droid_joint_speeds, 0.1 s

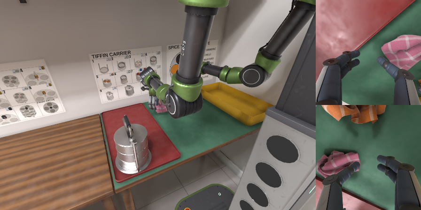R joints -16 12 81 21 -58 145, 571 -45 92, 0 0 -100, -70 -71 0, 40, tips 0 -29 145, 12 28 147, -12 28 147. L joints 0 3 91 30 -67 130, 536 171 92, 0 0 -100, 71 -71 0, 40, tips 0 29 146, 12 -28 147, -12 -28 146. Torso joints 738. Base. Camera -228 466 570, 80 -33 -50, -40 -92 -4

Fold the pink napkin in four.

[-0.08, 0.16, -0.30, 0.09, 0.09, -0.17, 0.68, 0.000, 0.000, 0.000, 0.000, 0.000, 0.000, 0.000, 0.000, 0.000, 0.00, 0.00, 0.00, 0.00, 0.00, 0.00, 0.69, 0.000, 0.000, 0.000, 0.000, 0.000, 0.000, 0.000, 0.000, 0.000, 0.000, 0.000, 0.000, 0.00]
